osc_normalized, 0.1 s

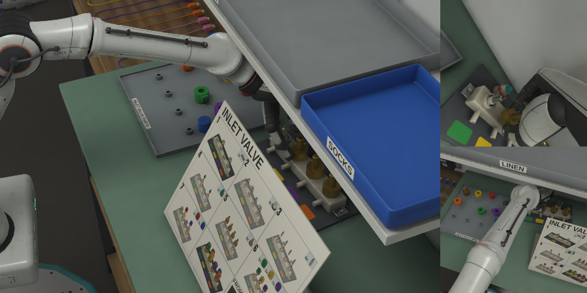R 804 -36 63, 12 -43 -89, 98 21 3, 16, tips 20 40 177, 22 91 178, 9 63 91, -14 58 81, -31 58 73. Base. Camera 407 -1131 1130, 14 72 -68, 98 -22 -3

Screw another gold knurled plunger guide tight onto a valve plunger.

[-0.004, -0.004, 0.000, 0.005, 0.000, -0.181, 0.99, 0.000, 0.000, 0.000, 0.000, 0.000, 0.000, 0.000, 0.000, 0.000, 0.000, 0.000, 0.000, 0.000, 0.000, 0.000, 0.000, 0.000, 0.000]
